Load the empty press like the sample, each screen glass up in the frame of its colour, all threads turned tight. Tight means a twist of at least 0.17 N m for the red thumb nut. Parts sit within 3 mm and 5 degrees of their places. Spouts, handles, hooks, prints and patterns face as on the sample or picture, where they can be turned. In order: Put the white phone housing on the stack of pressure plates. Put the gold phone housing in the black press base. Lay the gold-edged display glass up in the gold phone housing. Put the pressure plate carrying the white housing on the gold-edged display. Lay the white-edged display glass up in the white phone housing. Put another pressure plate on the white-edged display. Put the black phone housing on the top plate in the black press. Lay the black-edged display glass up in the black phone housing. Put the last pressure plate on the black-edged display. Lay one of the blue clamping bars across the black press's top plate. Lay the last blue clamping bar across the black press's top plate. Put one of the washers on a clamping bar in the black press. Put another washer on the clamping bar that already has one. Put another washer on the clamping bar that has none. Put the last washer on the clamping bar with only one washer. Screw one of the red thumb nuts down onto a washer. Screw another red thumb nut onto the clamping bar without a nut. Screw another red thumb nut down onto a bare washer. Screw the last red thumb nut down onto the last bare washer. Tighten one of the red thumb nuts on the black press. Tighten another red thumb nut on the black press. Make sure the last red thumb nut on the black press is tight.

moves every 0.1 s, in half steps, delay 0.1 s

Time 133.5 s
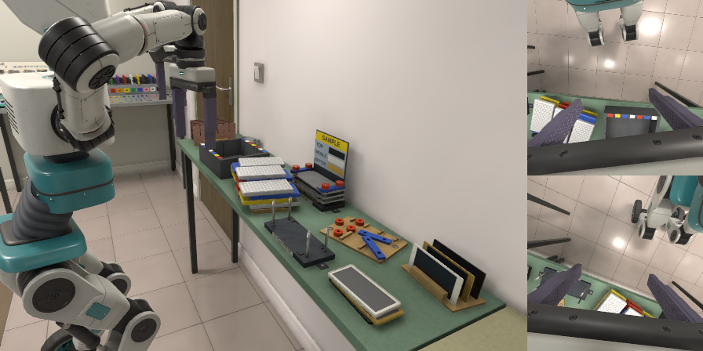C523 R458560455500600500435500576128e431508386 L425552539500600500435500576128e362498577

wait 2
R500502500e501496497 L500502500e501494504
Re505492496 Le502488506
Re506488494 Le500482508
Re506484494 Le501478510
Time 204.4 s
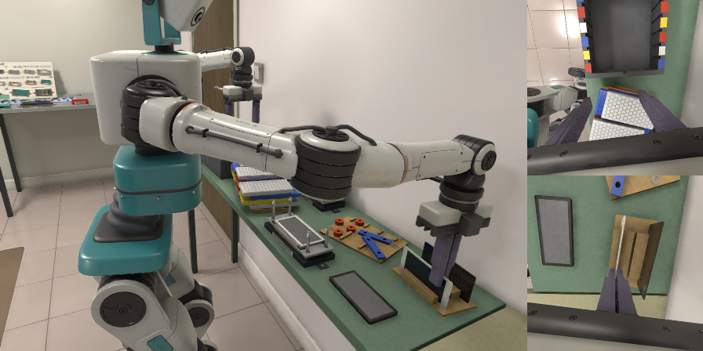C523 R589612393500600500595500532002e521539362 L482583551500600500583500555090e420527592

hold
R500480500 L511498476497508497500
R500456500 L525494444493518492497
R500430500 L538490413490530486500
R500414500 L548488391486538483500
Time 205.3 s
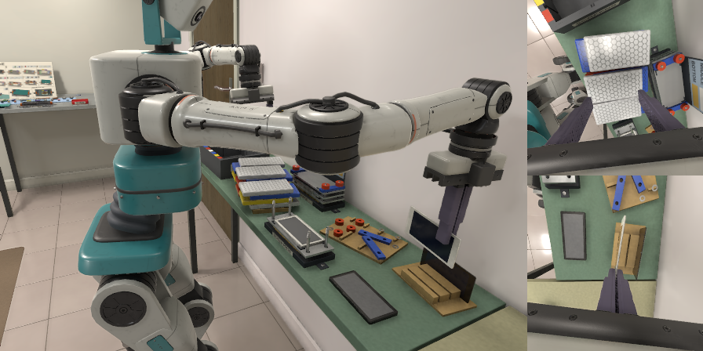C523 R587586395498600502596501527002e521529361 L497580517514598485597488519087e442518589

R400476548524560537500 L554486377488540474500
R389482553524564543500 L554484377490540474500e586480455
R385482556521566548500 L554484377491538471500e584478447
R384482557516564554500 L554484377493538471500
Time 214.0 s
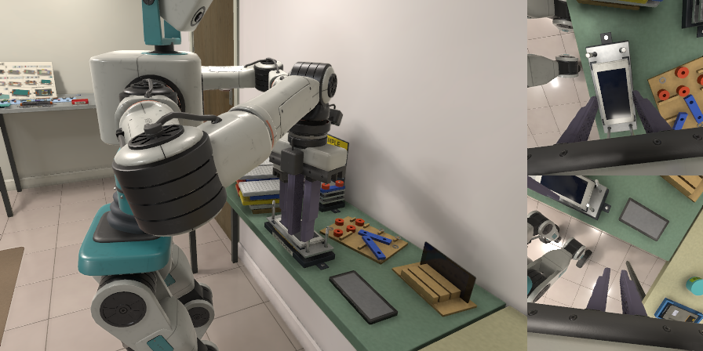C523 R518583387500600501567500426020e479530324 L524607446502600495590500544067e503527521

L496416520500494500500e492450521
L488434543501488502503e488452541
L482462577501480502500e483470572
L474486606501472502505
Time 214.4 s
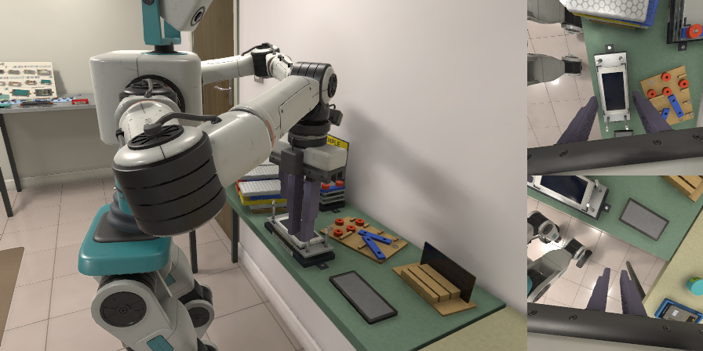C523 R518583387500600501567500426020e479530324 L522591453503600495587500550067e501517526

L470498620501466502500
L469500625501464502500
L469502625501464504500e440494611
L467502625501466504504
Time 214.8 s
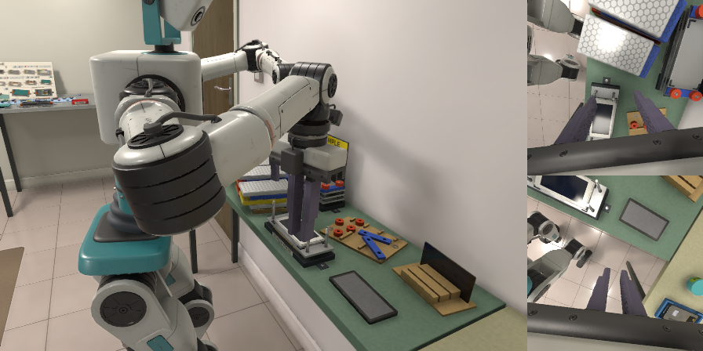C523 R518583387500600501567500426020e479530324 L515590479503600496571501570072e493515550

L467502625501466504500
L470502626501464504500
L470502626501464504500e403508584
L468502627503466503505
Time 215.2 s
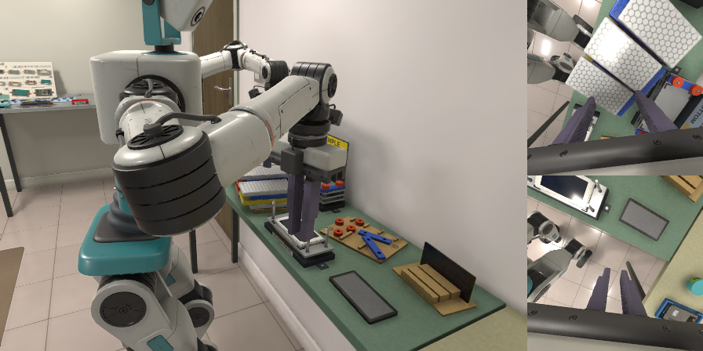C523 R518583387500600501567500426020e479530324 L508590506502600496550502586076e475516573

L467500625503466503500
L469502625503466503500
L470502626503466501500
L470502626501464502504
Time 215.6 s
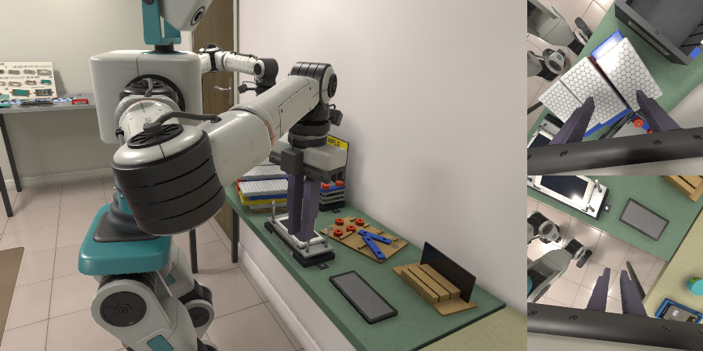C523 R518583387500600501567500426020e479530324 L501590533502600497527502596081e451520587

L469500625501464502500
L469500625503466503500
L470502626503466503500
L469502629503464501504
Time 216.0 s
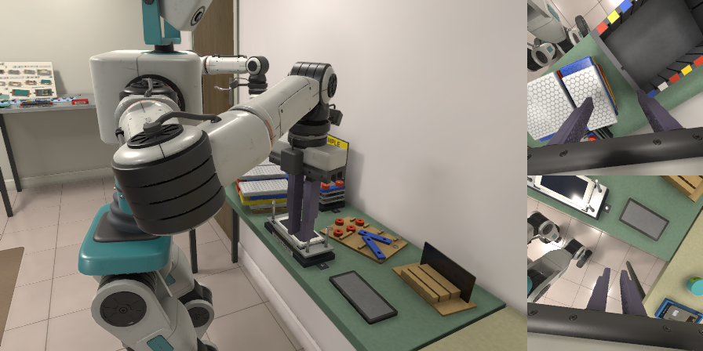C523 R518583387500600501567500426020e479530324 L494590560501600497501503600085e427527592

L468500627503464501500
L469500625503466501500
L471500624503466503500
L470500626503466501500
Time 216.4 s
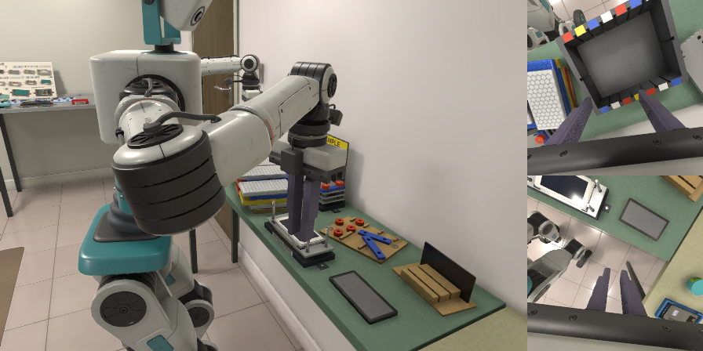C523 R518583387500600501567500426020e479530324 L487590587501600498474503597089e413531591

L470500626503466501500
L470502626503466501500
L472500626504466501500
L472500626504464501500
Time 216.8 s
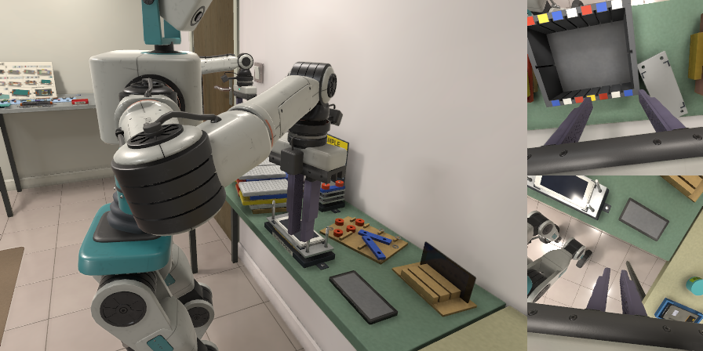C523 R518583387500600501567500426020e479530324 L480591614501600498450502587089e409532590

L473502623503464501500
L473508617503468501500
L481528587504478501500
L490548555504486501500
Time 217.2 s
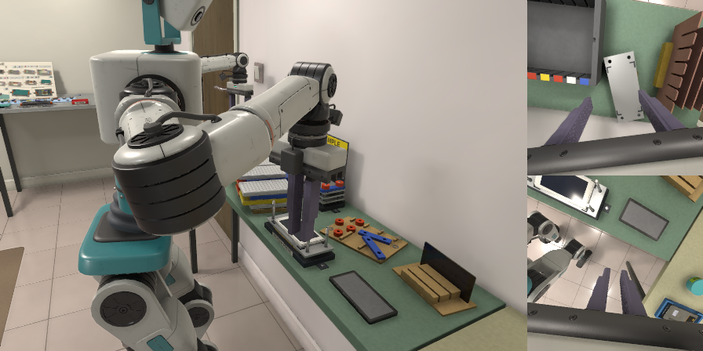C523 R518583387500600501567500426020e479530324 L473592639500600498430502572089e415531591

L498554526
L502546508
L503526501502500499500
hold
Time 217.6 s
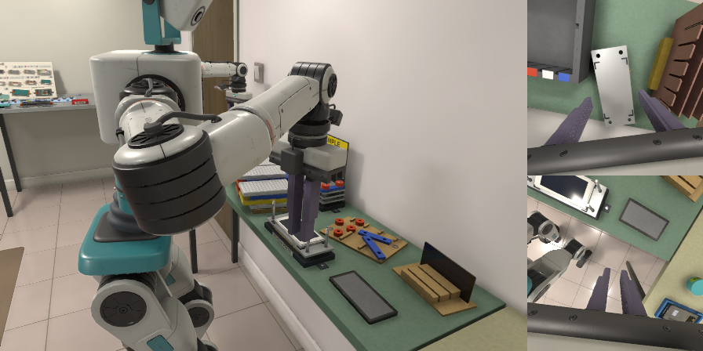C523 R518583387500600501567500426020e479530324 L472602644500600500427500569089e418531592

hold
hold
hold
L501516502
L503534501
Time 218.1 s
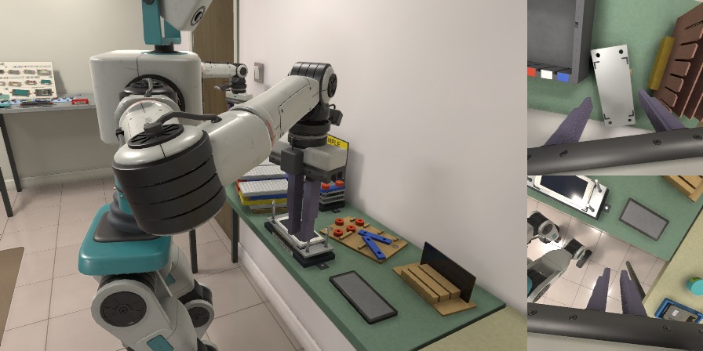C523 R518583387500600501567500426020e479530324 L472603644500600500427500569089e418531592

L502554499
L502566499
L500558500
L500538500
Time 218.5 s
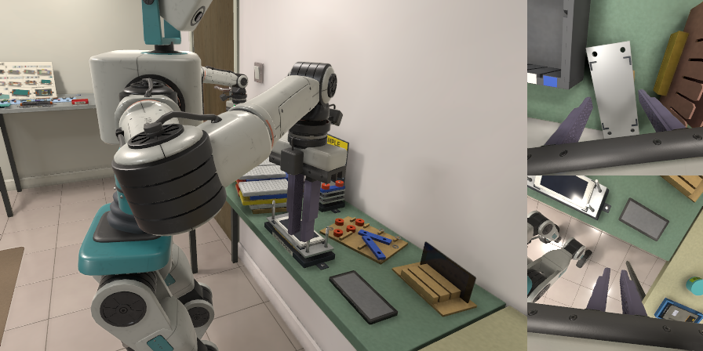C523 R518583387500600501567500426020e479530324 L473615644500600500427500569089e420533592

L500518500
L500506500
hold
hold
L500500500500500500487
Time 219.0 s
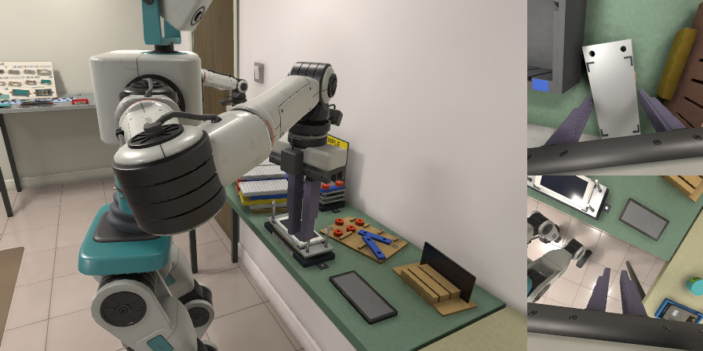C523 R518583387500600501567500426020e479530324 L473619644500600500427500569089e421534592

hold
hold
hold
hold
hold
L500500500500500500493
hold
L500500500500500500504
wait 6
L494488500
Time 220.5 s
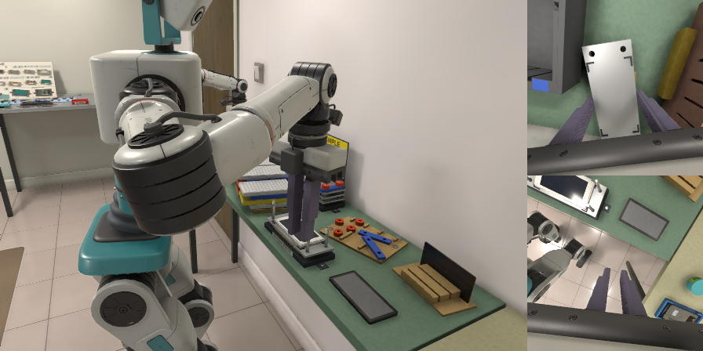C523 R518583387500600501567500426020e479530324 L473619644500600500427500569080e421534592

L487470500
L490440501
L496414499
L501402497
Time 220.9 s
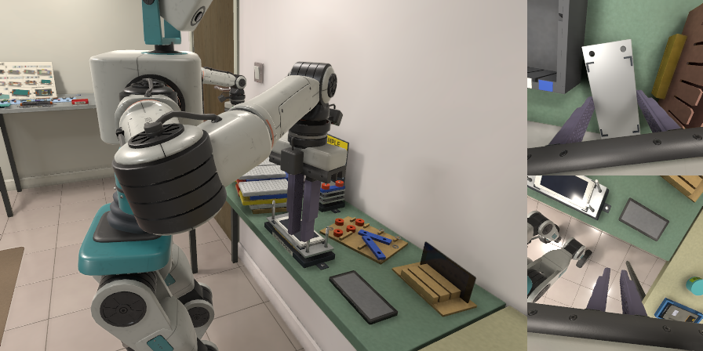C523 R518583387500600500567500426020e479530324 L471612644500600500427500569080e418532592

L502408493500502500500
L509430468500508500500
L515452439500516500500
L523474411500526500500
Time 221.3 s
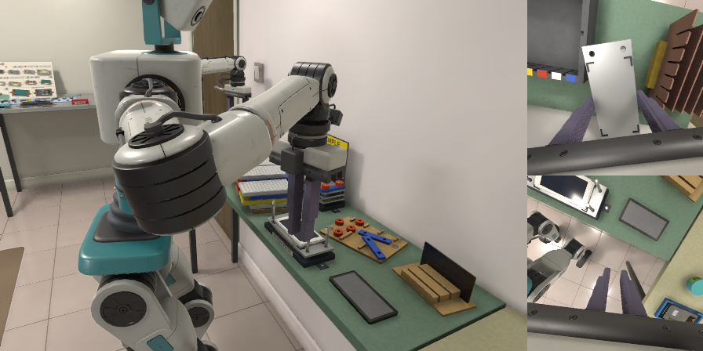C523 R518583387500600500567500426020e479530324 L472593641501600500429500571080e415531591

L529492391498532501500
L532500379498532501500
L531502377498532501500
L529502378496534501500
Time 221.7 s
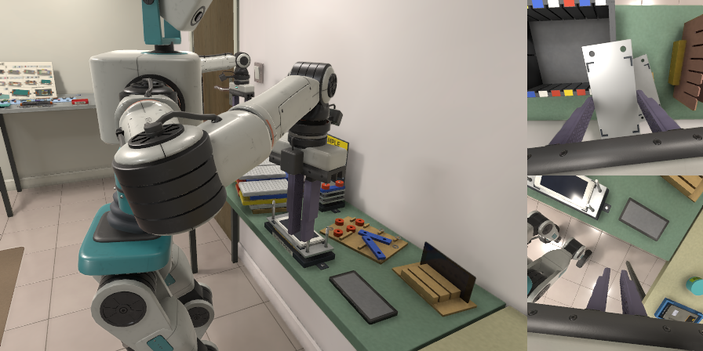C523 R518583387500600500567500426020e479530324 L478590619500600501446499584080e408531590

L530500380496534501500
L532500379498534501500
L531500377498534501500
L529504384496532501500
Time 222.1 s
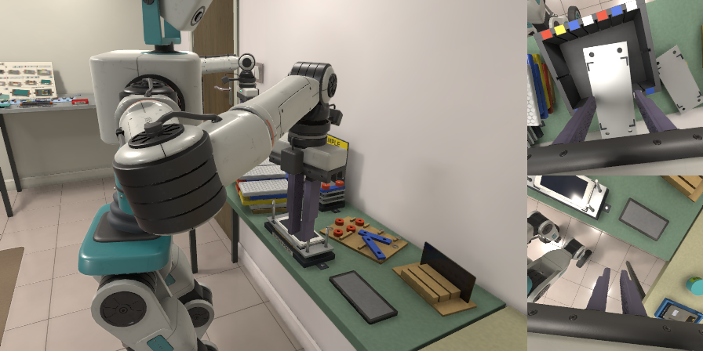C523 R518583387500600500567500426020e479530324 L484590594500600501468499595074e410531591

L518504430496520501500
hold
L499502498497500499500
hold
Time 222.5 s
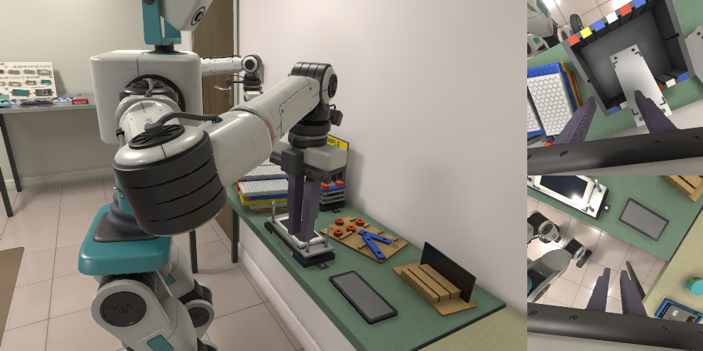C523 R518583387500600501567500426020e479530324 L489590578499600501483499599074e415531592

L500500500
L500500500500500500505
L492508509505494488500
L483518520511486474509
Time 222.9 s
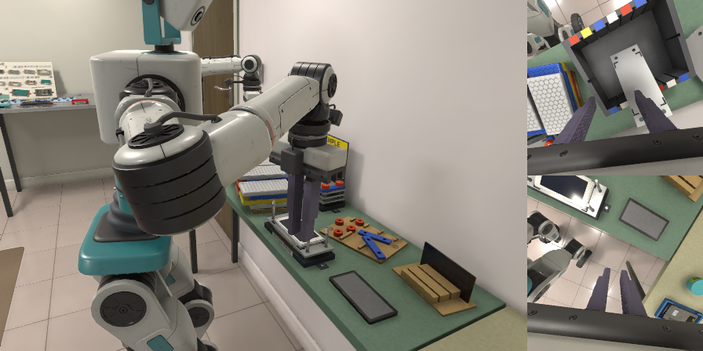C523 R518583387500600501567500426020e479530324 L488590578500600500483500599074e415531591

L476522524512484465500
L476520524514484462512
L478520524514484462500
L478520524512484465504
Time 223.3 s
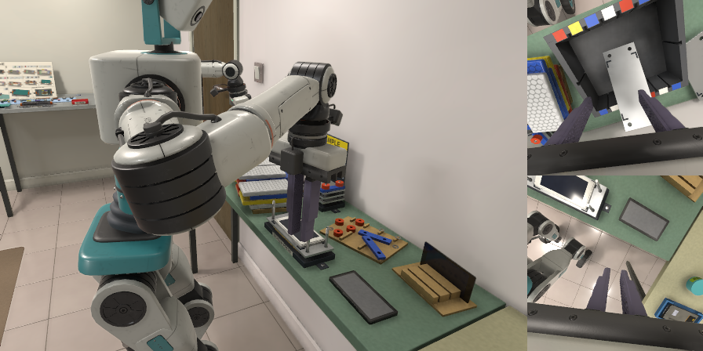C523 R518583387500600501567500426020e479530324 L484595583523597511472496596088e394530586

L477518526512482465500e406504441
L477516526512484465500
L486510515509490476500
L493504504503496491500
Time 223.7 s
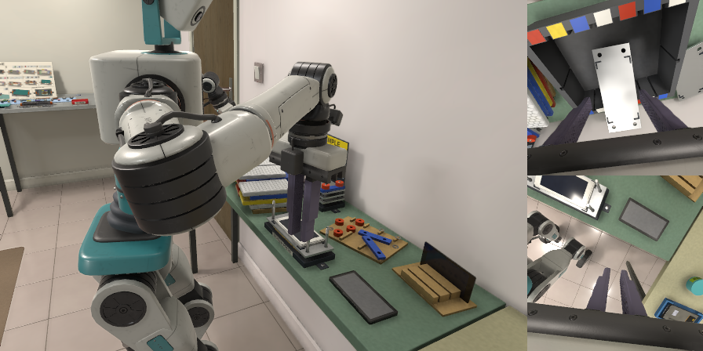C523 R518583387500600501567500426020e479530324 L479599588545586524459496591092e374530573

hold
hold
L508510504
L515522508
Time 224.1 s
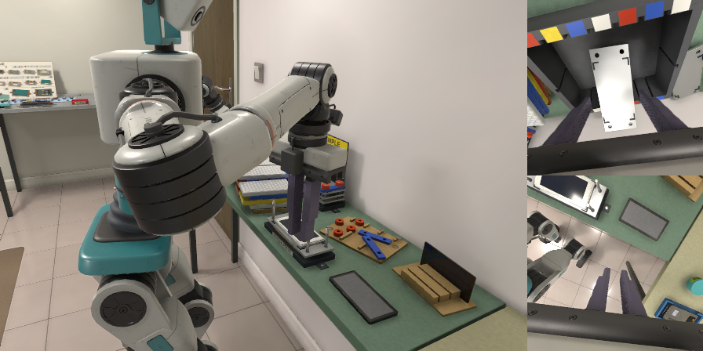C523 R518583387500600501567500426020e479530324 L478599589548584526457497590092e371530570

L520534511
L523538512
L521534512
L516526510
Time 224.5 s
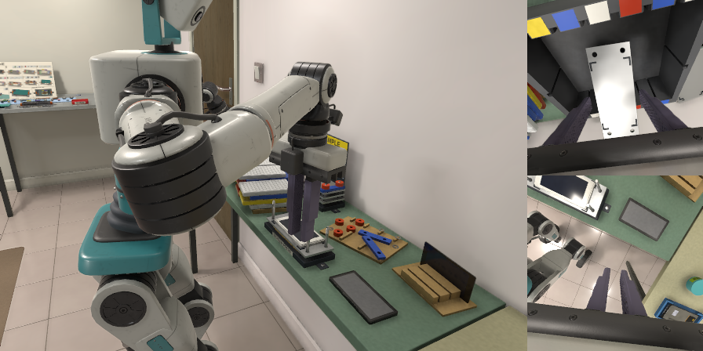C523 R518583387500600501567500426020e479530324 L482606591548584526457497590092e377531575

L508516504
L503506501
hold
hold
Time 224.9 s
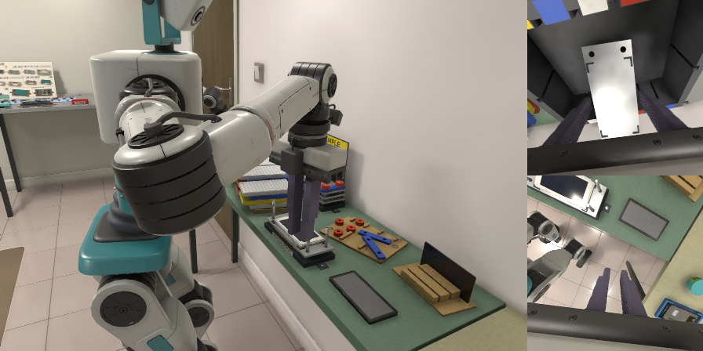C523 R518583387500600501567500426020e479530324 L484610592548584526457497590092e380531577

L500500500500500500483
hold
hold
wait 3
L500500500500500500492
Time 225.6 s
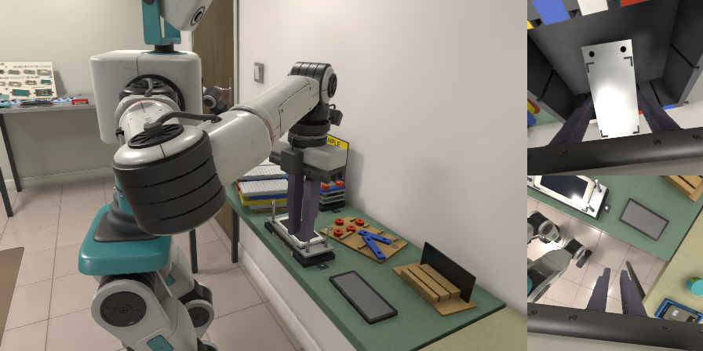C523 R518583387500600501567500426020e479530324 L484610592548584526457497590080e380531577

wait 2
L500480500
L500460500497500505500
L496452499491500519500e519500515
Re498496501 L492452496483500533500e547502531
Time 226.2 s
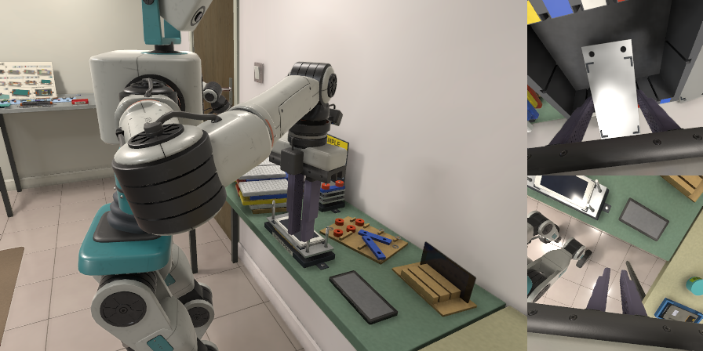C523 R518583387500600501567500426020e479530324 L484604592545586525457497590080e380530577

Re500500500 L492452494478500543500e572500543
Re500504500 L489452491475500548500e589502546
L491450484476502545500
L496454472481506539500
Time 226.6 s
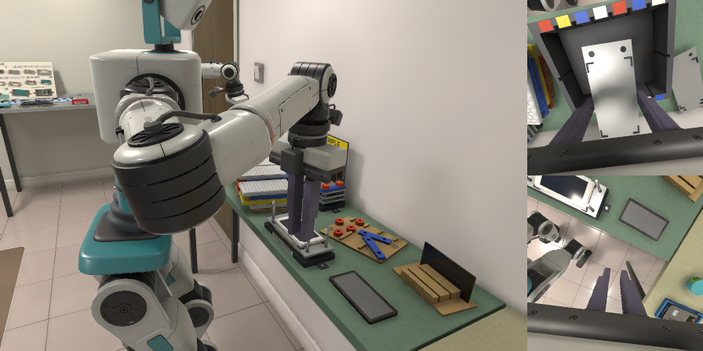C523 R518583387500600501567500426020e479530324 L482594591515598508458499591080e394531585

L510472436489518526500
L526488400495530512500
L532498381499536503500
L536500378500538500500
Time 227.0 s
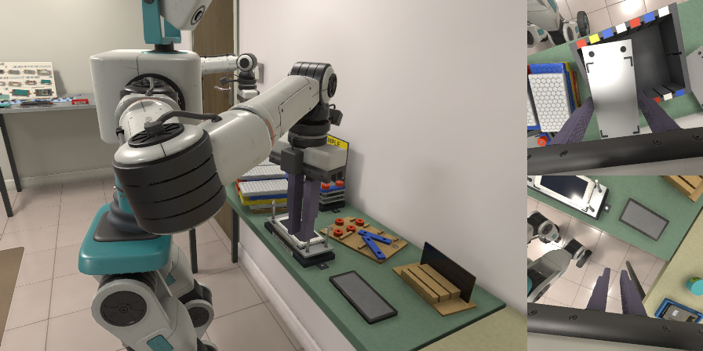C523 R518583387500600500567500426020e479530324 L485589574499600500474499596080e411530591

L538500378497538499500
L537500376498538501500
L535502376498538501500
Re500502500 L536500378497538499500e617496481
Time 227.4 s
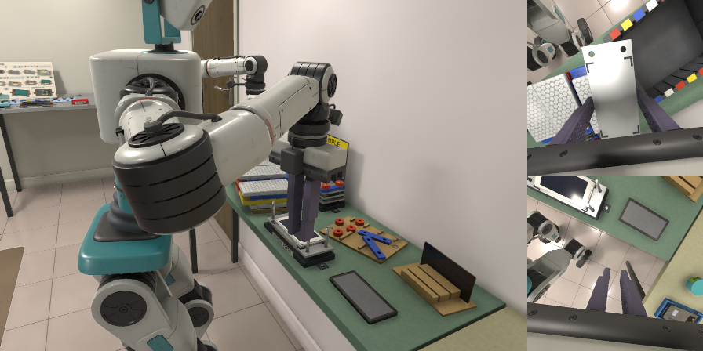C523 R518583387500600500567500426020e479530324 L493589548499600501502499600080e430531592

L538500378497538499500e620494469
L538500378499536498500e624494455
L536500378497536499500
L536500378498538501500
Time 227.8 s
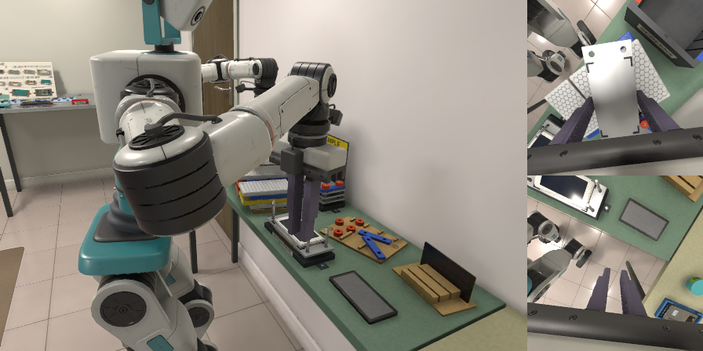C523 R518583387500600500567500426020e479530324 L501590521500600501530499595080e458530585

L535500376498538501500
L535500376499538498500
L538500378497538499500
L538500378497538499500e576494399
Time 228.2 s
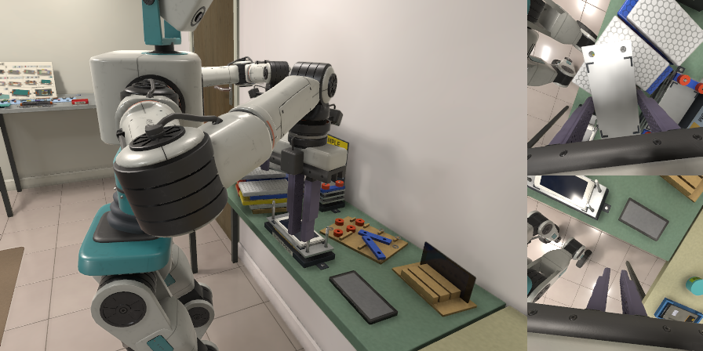C523 R518583387500600500567500426020e479530324 L509590494499600501556500583080e483530567

L536500378497538499500e564492395
L538500378499538498500e555496387
L538500378499538498500e544496384
L538500379497536499500
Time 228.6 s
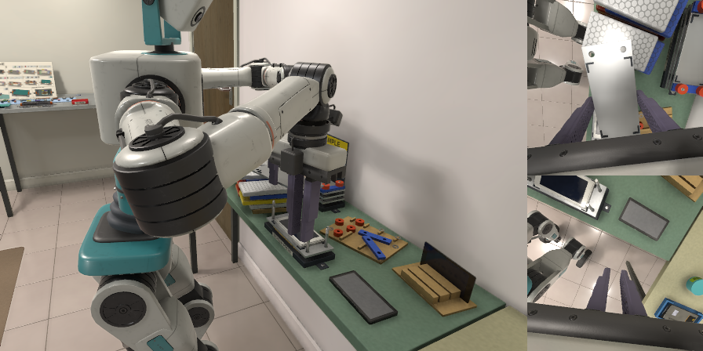C523 R518583387500600500567500426020e479531324 L517590468499600501577501563080e498529543

L533512396497532499500
L527524416497526497500
L517538453497514497500
L510542484499506498500
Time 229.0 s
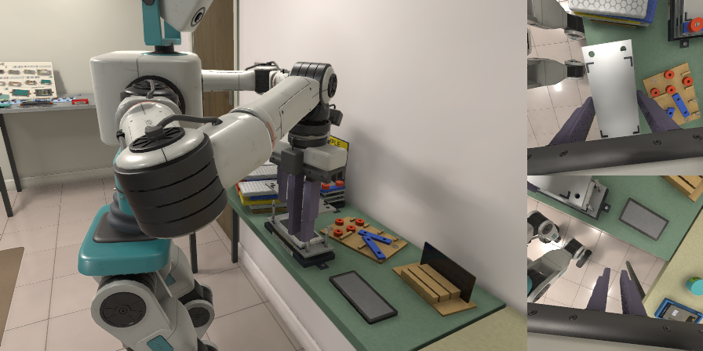C523 R518583387500600500567500426020e479531324 L523594447499600500589501545080e503530520

L504528499
hold
hold
hold
hold
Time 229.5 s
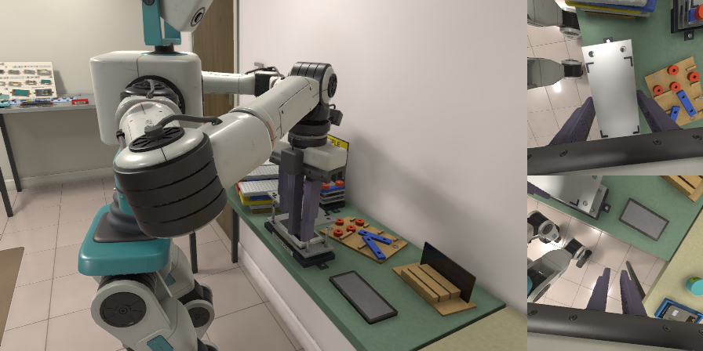C523 R518583387500600501567500426020e479531324 L524599446500600500590500544080e503533518

hold
L501498502
hold
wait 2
L500512500
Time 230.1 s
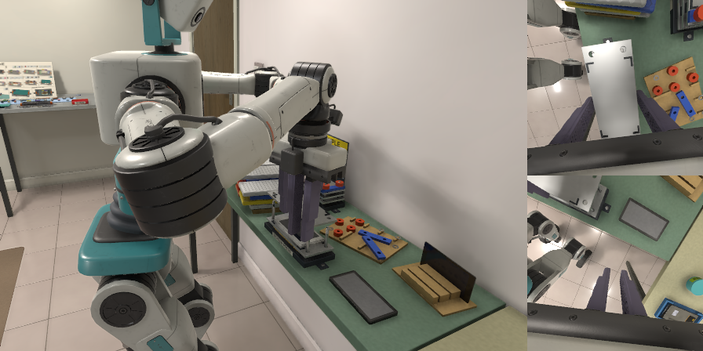C523 R518583387500600501567500426020e479531324 L524599446500600500590500544080e503533519

L500524500500498500500
L498524501
L500516500
L500508500
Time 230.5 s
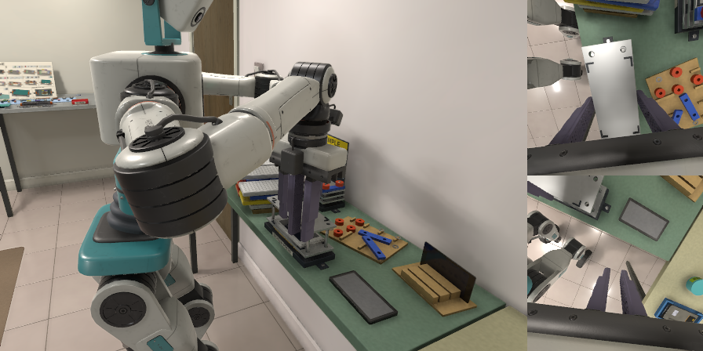C523 R518583387500600501567500426020e479531324 L523603446500600500589500545080e503536519

hold
hold
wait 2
L500514500
L500530500
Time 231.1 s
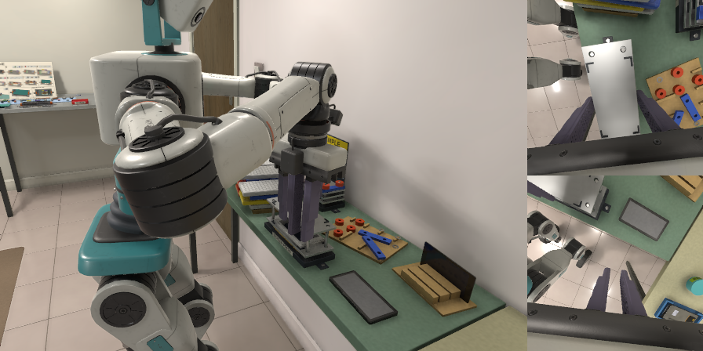C523 R518583387500600501567500426020e479531324 L524604446500600500589500545080e503536519

L500536500e498514501
L500534500e498512501
L500528500e498512501
L500520500500500500510e499508498
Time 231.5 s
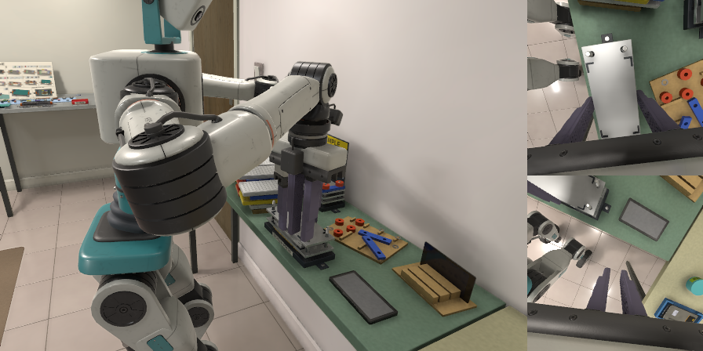C523 R518583387500600501567500426020e479530324 L523612446500600500590500545080e503539518

L500510500
hold
hold
hold
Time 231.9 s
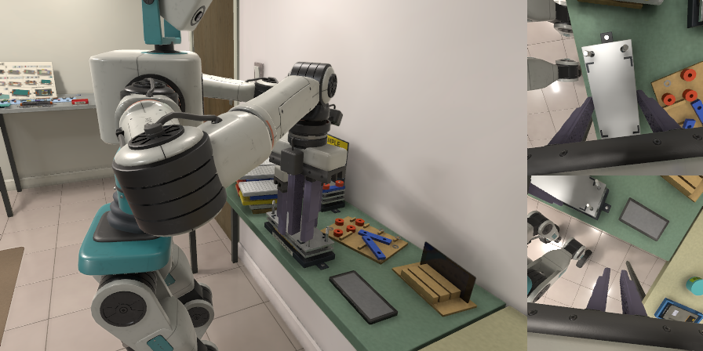C523 R518583387500600501567500426020e479530324 L523614446500600500590500545090e503541518

hold
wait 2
R524504503500476500514 L500482500
R550510507500448500537 L500460500
R575516512500424500500 L503436501
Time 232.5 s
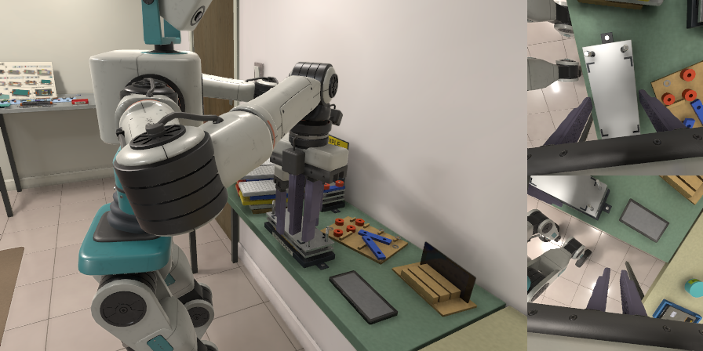C523 R520583387500600501572500431020e480530325 L523613446500600500590500545090e503540518

R592520514500408500540e563506529 L501418502
R599520516499400498523e565504534 L495416512
R599520516501400497506e562504539 L487426527
R590526514499408498500 L476450560
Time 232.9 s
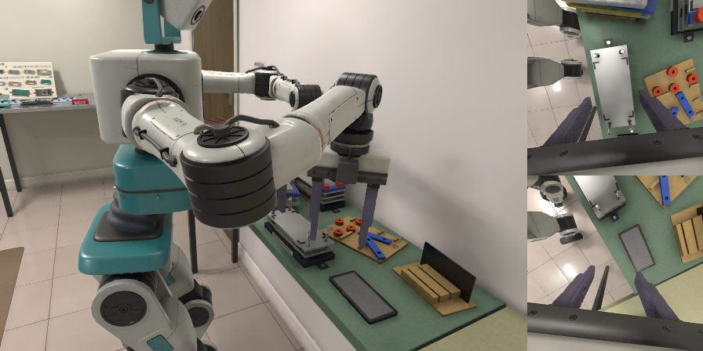C523 R538587390499600501599501488077e493532331 L523597447500600500589500545090e503532520

R577536512499422498500 L466474588
R547558509501452497500 L461488604e476496606
R518576503501482497500 L457492612e465494611
R502570499 L455492612
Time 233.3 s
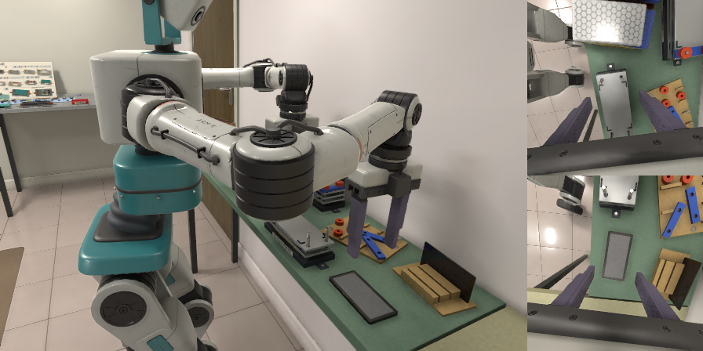C523 R554596393499600501591501542078e503535338 L517589464500600500590500545090e500529537

R500550500499500498500 L455494612
R500524500 L456494614
R500508500 L456494614
L456494614
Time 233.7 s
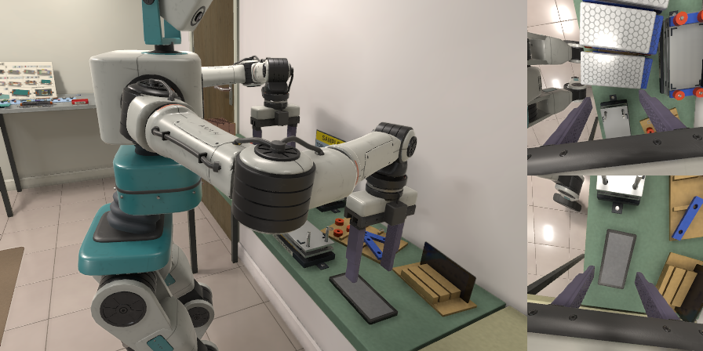C523 R554607393499600500590500544078e502538338 L507587488501600499590500545090e488529561

L455494612
L455494612e391498582
L456494614e380496573
L456494614
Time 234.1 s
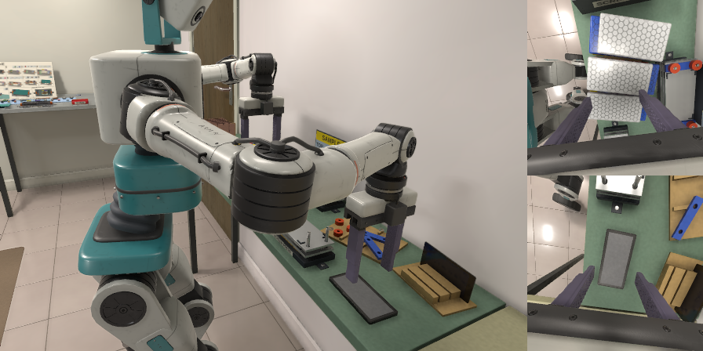C523 R554607393500600501590500544078e502538338 L497585513501600499590500545090e466529581

L457494612
L457492612
L458492607
L466494588
